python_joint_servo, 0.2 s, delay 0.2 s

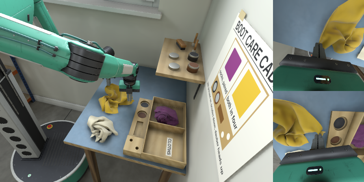R joints 74 10 -117 70 -99 57 -18, 606 -28 70, 4 -2 -100, 100 -7 4, 1. L joints 8 6 -27 100 9 -103 22, 475 112 70, 2 0 -100, -11 -99 0, 2. Torso joints 840. Base. Camera 564 -698 731, 9 74 -66, 100 -6 7
right.servo_j([1.292, 0.167, -2.042, 1.219, -1.730, 0.998, -0.321])
right.gripper.move(0.001)
left.servo_j([0.146, 0.101, -0.465, 1.737, 0.153, -1.800, 0.381])
left.gripper.move(0.002)
torso.move(0.840)
base.move(0.000, 0.000, 0.000)

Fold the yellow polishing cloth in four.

right.servo_j([1.280, 0.144, -2.019, 1.127, -1.695, 1.007, -0.377])
right.gripper.move(0.000)
left.servo_j([0.205, 0.098, -0.458, 1.666, 0.173, -1.783, 0.340])
left.gripper.move(0.000)
base.move(-0.022, -0.016, 0.026)
